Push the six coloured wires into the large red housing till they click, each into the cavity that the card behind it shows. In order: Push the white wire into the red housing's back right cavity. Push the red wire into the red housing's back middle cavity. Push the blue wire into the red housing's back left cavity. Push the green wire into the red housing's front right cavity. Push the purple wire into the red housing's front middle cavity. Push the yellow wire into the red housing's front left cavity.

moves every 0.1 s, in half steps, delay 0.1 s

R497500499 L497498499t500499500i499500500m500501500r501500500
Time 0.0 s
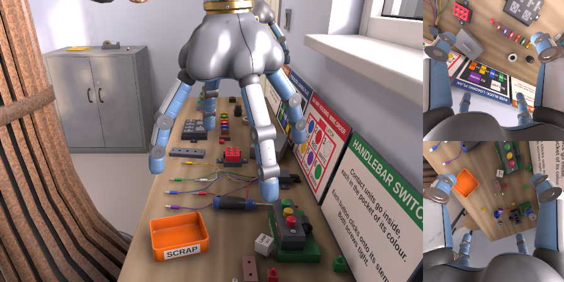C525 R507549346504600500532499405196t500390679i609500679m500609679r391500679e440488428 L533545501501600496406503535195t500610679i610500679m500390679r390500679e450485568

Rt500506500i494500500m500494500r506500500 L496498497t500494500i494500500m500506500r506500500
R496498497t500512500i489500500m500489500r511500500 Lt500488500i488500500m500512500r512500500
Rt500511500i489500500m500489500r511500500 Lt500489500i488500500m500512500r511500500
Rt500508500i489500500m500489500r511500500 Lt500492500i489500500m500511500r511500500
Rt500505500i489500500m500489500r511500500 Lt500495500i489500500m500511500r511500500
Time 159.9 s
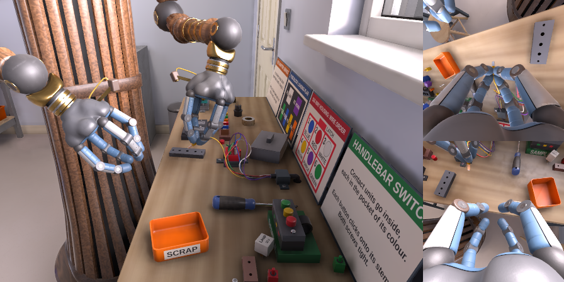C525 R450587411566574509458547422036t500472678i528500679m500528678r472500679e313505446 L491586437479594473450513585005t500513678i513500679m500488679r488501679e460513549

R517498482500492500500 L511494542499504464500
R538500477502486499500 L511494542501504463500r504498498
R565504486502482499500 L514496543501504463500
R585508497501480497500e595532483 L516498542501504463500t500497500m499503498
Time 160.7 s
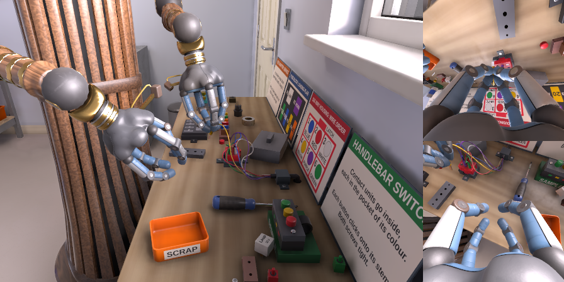C525 R480590409563571530484550415036t500472678i528500679m500528678r472500679e350515443 L500585454530592473470536588004t500512679i513500679m500487679r487500679e457504574

R578510526501480497500 L528512526501504463500
R568510525499482498500 L529520516500504466500m498504498r504499498
R555508522500486500500 L530526509500504470500t500499499m498505497
R542506518500488500500 L524528503500502479500
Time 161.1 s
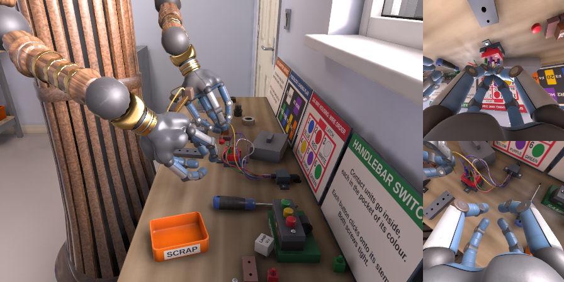C525 R496593415560569540498552414036t500472678i528500679m500528678r472500679e375515449 L508589458551581472483542589005t500512679i513500679m500487679r487500679e455502577

R531504515499490498500 L517526498
R518502513 L512520496501500497500t500499499
R506500506498498501500 Lr505500498
R499498503
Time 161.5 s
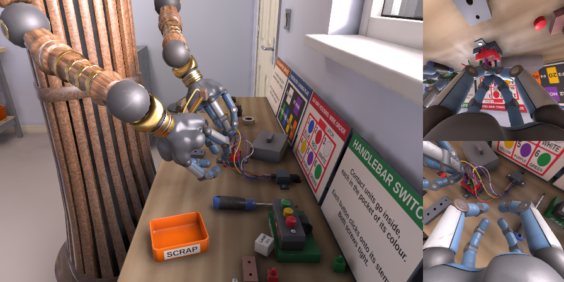C525 R501593418558569543502551414036t500472678i528500679m500528678r472500679e382514451 L512593457554579472485542589005t500512679i513500679m500487679r488500679e455504574

hold
hold
hold
L496506497498496501500m498505498
L494512497498494501500i498500499
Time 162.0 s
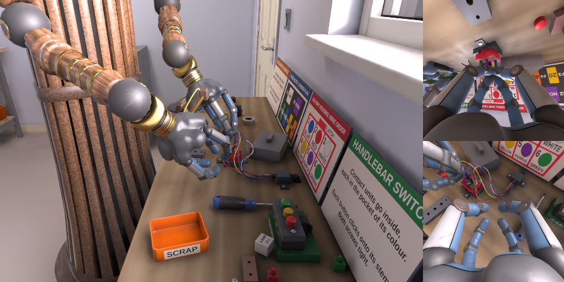C525 R501593418558570543502551414036t500472678i528500679m500528678r472500679e383514451 L511593458554579472484542589005t500512679i513500679m500488679r488500679e455504574

L495508498498496501500
Lr504499498
Li499500499
hold
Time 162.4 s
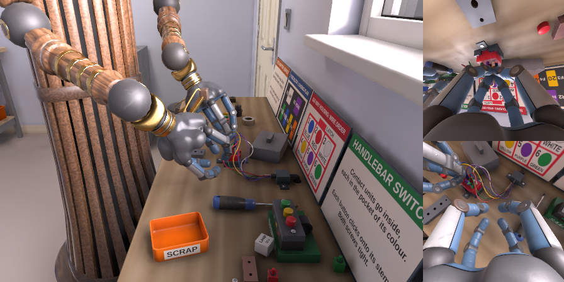C525 R501593418558570543502551414036t500472678i528500679m500528678r472500679e382514451 L511595457554579473482543588005t500513679i513500679m500488679r488500679e455504573

hold
L498500501i499500500
L498502501
L498504501
L498506501
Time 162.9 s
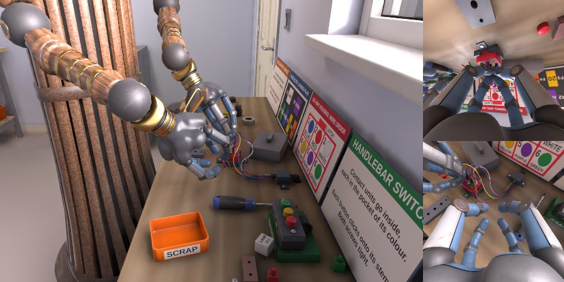C525 R501593418558570543502551414036t500472678i528500679m500528678r472500679e383514451 L511595457554579472482543588005t500513679i513500679m500488679r488500679e455504573

L496508502t500498499e507502496
L496508500
hold
L498502501m499504497
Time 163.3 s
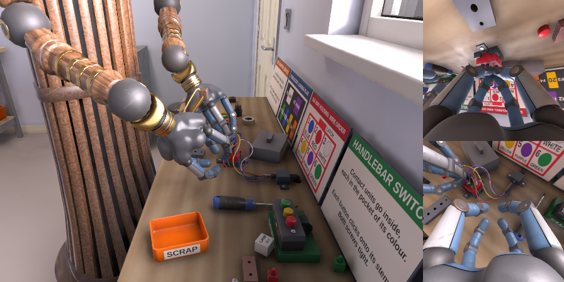C525 R501593418558570543502551414036t500472678i528500679m500528678r472500679e383514451 L511596457554579472482543588005t500512679i513500679m500488679r488500679e456504573

hold
hold
L499502503505510504500t500500501i494500500m500501500r501500500
L502500504508520511500m500500501
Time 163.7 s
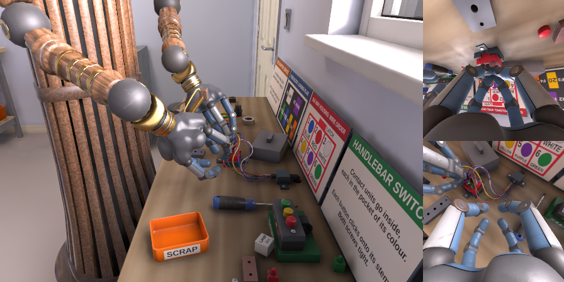C525 R501593418558570543502551414036t500472678i528500679m500528678r472500679e383514451 L510597457554580472483543589005t500512679i513500679m500487679r488500679e456504573

L503498505509522513500t500496498i493500496m500506497r506500497
L502500504509524513500t500493496i491500494m501510495r511500495
L504500503509524513500i491501494
L501500502509522513500
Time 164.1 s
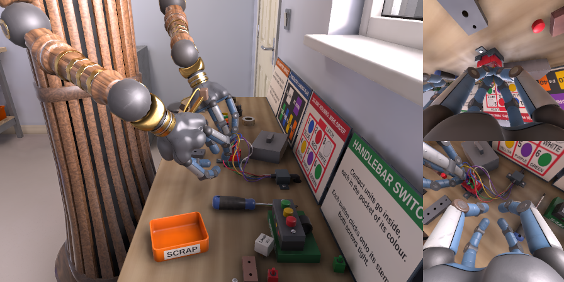C525 R501593418558570543502551414036t500472678i528500679m500528678r472500679e383514451 L511597458541586470495535593003t500510678i511499679m500488679r488500679e463503576

L498504501505514509500
L498508501502506504500
L497514504
L496518502
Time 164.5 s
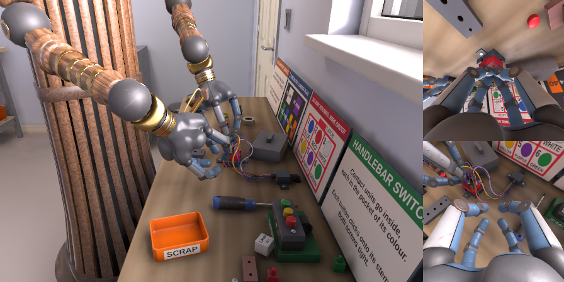C525 R501593418558570543502551414036t500472678i528500679m500528678r472500679e383514451 L511597458534589469501533595002t500510678i511499679m500488679r488500679e466503576

L498520501
L499526503
L497530504
L497532504
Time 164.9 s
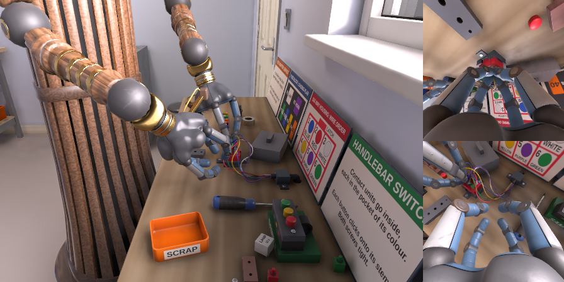C525 R500593418558569543502551414036t500472678i528500679m500528678r472500679e383514451 L511598457535588468502533594002t500510678i510499679m499488679r488500679e466503576

hold
hold
hold
L501528502
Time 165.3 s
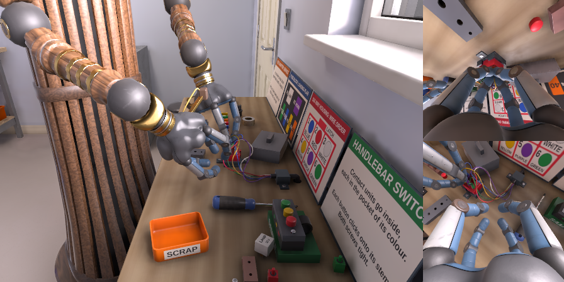C525 R500593418558569543502551414036t500472678i528500679m500528678r472500679e383514451 L511599458535588467502534594002t500510678i510499679m498489678r488501679e465503576

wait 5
L501522502
L499514503t500498498i495501496m502505497r507499496
L498508505t500503500i502501499m502499499r500499498
L493502508t500507500i508501500m502494500r495499499
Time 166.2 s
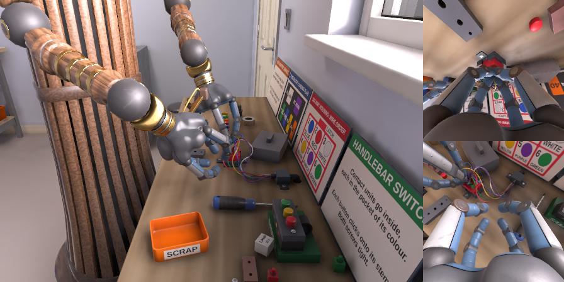C525 R501593418558570543502551414036t500472678i528500679m500528678r472500679e383514451 L511599458535588468502534594003t500511678i509500678m498488678r487501679e466503576

L488498511t500508501i509500501m502493501r494499500
L485494515m504494501r495500500
L481488515m505496501
L479482516m502499500r499500500e502490517
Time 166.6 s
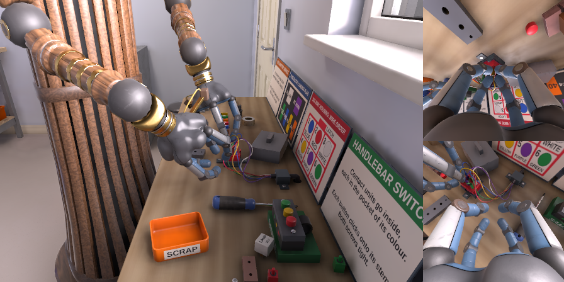C525 R501593418558570543502551414036t500472678i528500679m500528678r472500679e382514450 L509598460534589469501532595018t500519679i518500679m500481679r481500679e465501579

L475474520m500501500e502484524
L470466525e496480530
L470462528
L470462528
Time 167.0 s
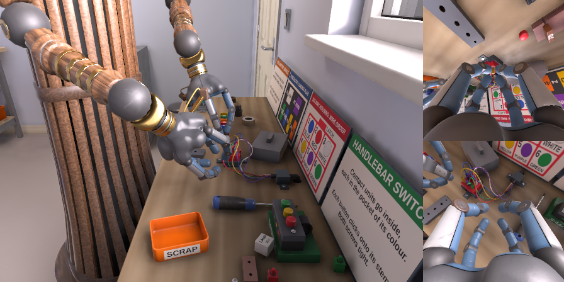C525 R501593418558570543502551414036t500472678i528500679m500528678r472500679e383514451 L503591465534589469501532595018t500519679i519500679m500481679r481500679e464497586

L475468520
L482476512
L490488507
hold
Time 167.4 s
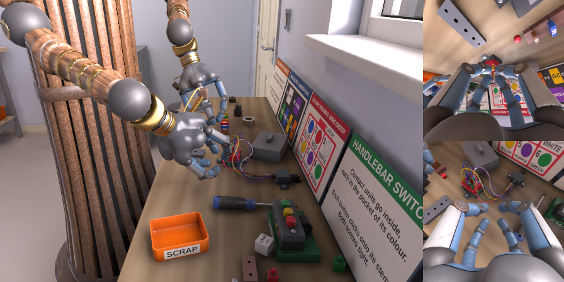C525 R501593418558570543502551414036t500472678i528500679m500528678r472500679e383514451 L499585469534589469501532595018t500519679i519500679m500481679r481500679e463494590

hold
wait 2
L496500500
hold
hold
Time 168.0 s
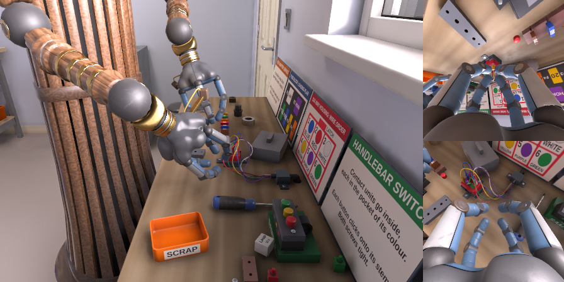C525 R501593418558570543502551414036t500472678i528500679m500528678r472500679e383514451 L499585469534589469501532595018t500519679i519500679m500481679r481500679e463494590

hold
R486484491t500494500i507500500m500506500r494500500 L489480506t500506500i506500500m500494500r494500500
R473470483t500492500i508500500m500508500r492500500 L482462512t500511500i512500500m500489500r489500500
R465464478 L479454516t500515500i516500500m500484500r484500500
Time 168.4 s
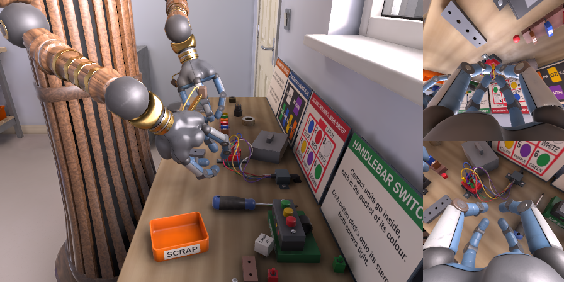C525 R498590416558570543502551414045t500467678i532500679m500532678r468500678e379515450 L497581470534589469501532595028t500525679i523500678m500477679r476500678e462492592

R465462478 L480452518t500511500
R473468483 L483460514
R481478485 L488472511e502490512
R491488491 L493484504e506496506
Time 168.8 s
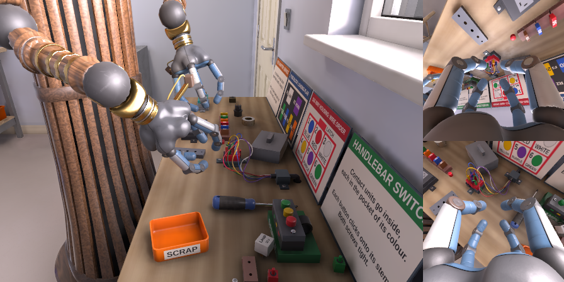C525 R492583412558570543502551414052t500464678i536500679m500536678r464500679e374516449 L493572474534589469501532595051t500535679i535500679m500465679r464500678e461489597

R496496497
hold
hold
hold
hold
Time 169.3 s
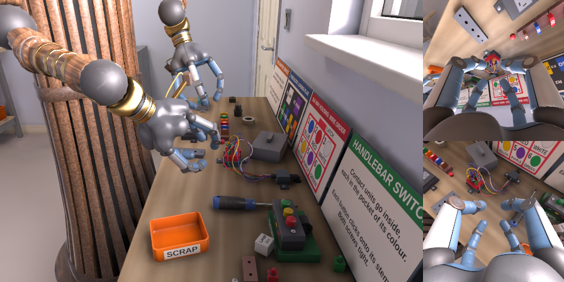C525 R492583411558570543502551414052t500464678i536500679m500536678r464500679e374516449 L493572474534589469501532595051t500535679i535500679m500464679r464500679e462489597

hold
R496498500
L498500501
hold
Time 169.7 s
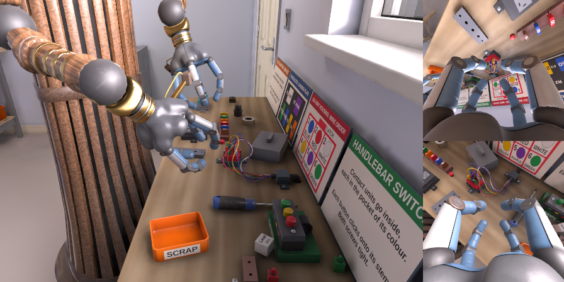C525 R492583411558570543502551414052t500464678i536500679m500536678r464500679e374516448 L493572474534589469501532595051t500535679i535500679m500464679r464500679e462489597

hold
hold
hold
hold
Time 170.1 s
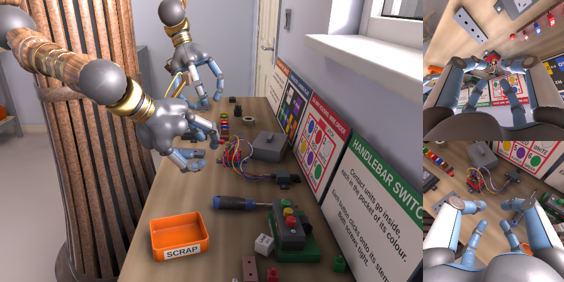C525 R492583411558570543502551414052t500464678i536500679m500536678r464500679e374516448 L493572474534589469501532595051t500535679i535500679m500464679r464500679e462489597

hold
hold
hold
hold
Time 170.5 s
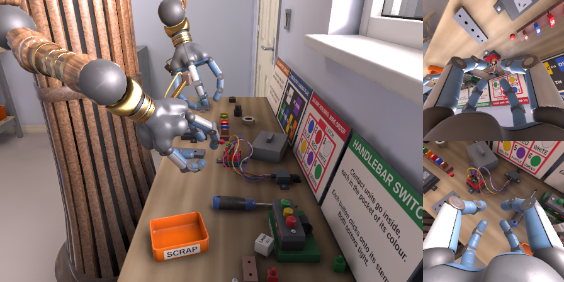C525 R492583411558570543502551414052t500464678i536500679m500536678r464500679e374516448 L493572474534589469501532595051t500535679i535500679m500464679r464500679e462489597

done
